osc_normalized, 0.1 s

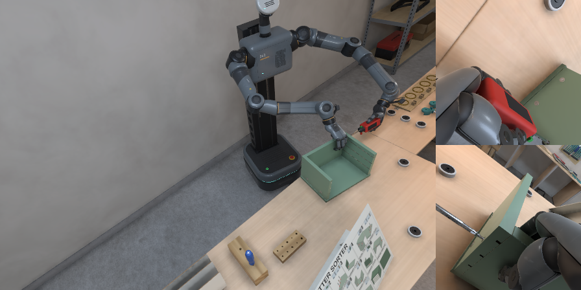R 646 72 118, 1 -1 -100, 100 7 1, 9, tips 15 35 122, 25 60 124, 6 61 124, -14 62 121. L 623 283 132, 14 -99 -1, -17 -3 98, 35, tips 21 -22 123, 26 -73 125, 6 -75 124, -14 -66 121. Base. Camera 1380 -684 1187, -71 13 -69, 36 91 -20

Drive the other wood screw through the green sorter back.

[0.000, 0.000, 0.000, 0.000, 0.000, 0.000, 1.00, 0.000, 0.000, 0.000, 0.000, 0.000, 0.000, 0.000, 0.000, 0.000, 0.000, 0.000, 0.000, 0.005, -0.006, 0.000, 0.000, 0.000, 0.000, 0.59, 0.000, 0.000, 0.000, 0.000, 0.000, 0.000, 0.000, 0.000, 0.000, 0.000, 0.000, 0.000, 0.000, 0.000, -0.001]
